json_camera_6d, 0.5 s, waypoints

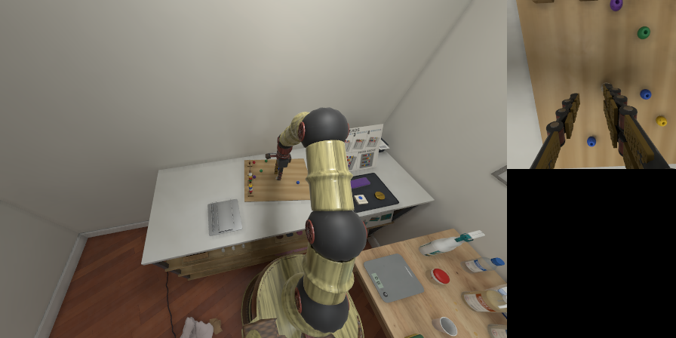R 155 35 1037, -1 63 78, -4 -78 62, 36. Base. Head -11 51. Camera 1746, 0 -63 -78
{"arm": {"position": [0.155, 0.035, 1.037], "rotation": [-0.999, 0.020, -0.031, -0.035, -0.780, 0.625], "gripper": 0.036}, "base": [0.000, 0.000, 0.000], "head": [-0.191, 0.882]}

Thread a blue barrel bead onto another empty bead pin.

{"arm": {"position": [0.280, 0.057, 1.064], "rotation": [-0.999, 0.024, -0.025, -0.035, -0.781, 0.624], "gripper": 0.036}, "base": [0.000, 0.000, 0.000], "head": [-0.190, 0.882]}
